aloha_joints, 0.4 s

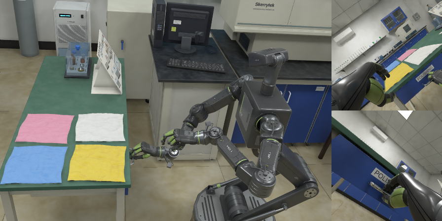R joints 51 4 -90 54 -56 -59 122, 662 28 697, 86 7 -51, 51 5 86, 0, tips 15 42 124, 24 54 125, 6 53 124, -10 40 64, -21 39 58. L joints 78 70 -78 137 20 -61 76, 498 208 935, 58 -9 -81, -80 12 -58, 42, tips 15 -18 124, 24 -75 125, 6 -76 125, -10 -40 66, -21 -40 59. Torso joints 281. Base. Camera 666 1420 1918, -9 -83 -55, -99 5 9
[1.367, 1.219, -1.362, 2.384, 0.347, -1.060, 1.321, 0.44, 0.015, -0.018, 0.124, 0.024, -0.075, 0.125, 0.006, -0.076, 0.125, -0.010, -0.040, 0.066, -0.021, -0.040, 0.059, 0.883, 0.064, -1.568, 0.943, -0.977, -1.037, 2.135, 0.00, 0.015, 0.042, 0.124, 0.024, 0.054, 0.125, 0.006, 0.053, 0.124, -0.010, 0.040, 0.064, -0.021, 0.039, 0.058, 0.281, 0.000, 0.000, 0.000]

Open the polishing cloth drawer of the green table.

[1.368, 1.221, -1.362, 2.391, 0.347, -1.065, 1.322, 0.44, 0.015, -0.018, 0.124, 0.024, -0.075, 0.125, 0.006, -0.076, 0.125, -0.010, -0.040, 0.066, -0.021, -0.040, 0.059, 0.882, 0.072, -1.566, 0.963, -0.977, -1.045, 2.125, 0.00, 0.020, 0.077, 0.105, 0.019, 0.034, 0.116, 0.005, 0.038, 0.115, -0.010, 0.040, 0.060, -0.020, 0.039, 0.055, 0.281, 0.000, 0.000, 0.000]
